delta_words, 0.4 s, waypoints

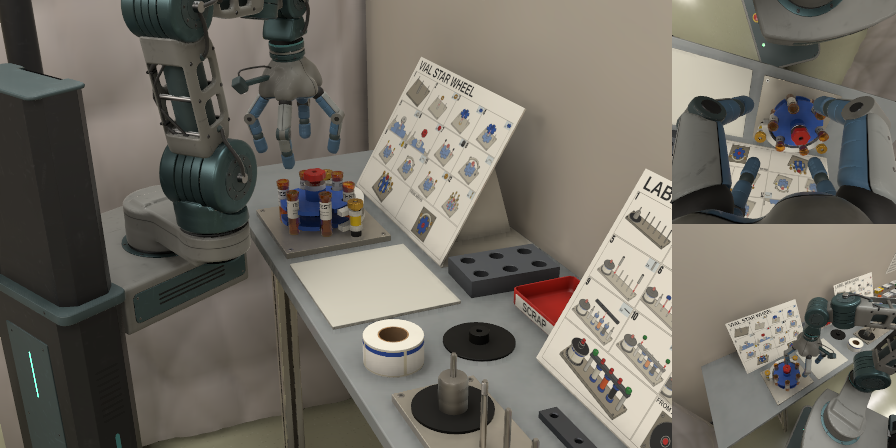R -86 494 1494, 4 100 8, 19 -9 98, 109, tips 0 -64 157, 64 0 157, 0 64 158, -64 0 158. Base. Camera 687, -1 40 92, 100 4 0

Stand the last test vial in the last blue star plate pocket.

R left 18 up 19 near 2 tipnear 5 ccw 10 tipleft 2 open 1t500500500i501500500m500501500r499500500 B500500500
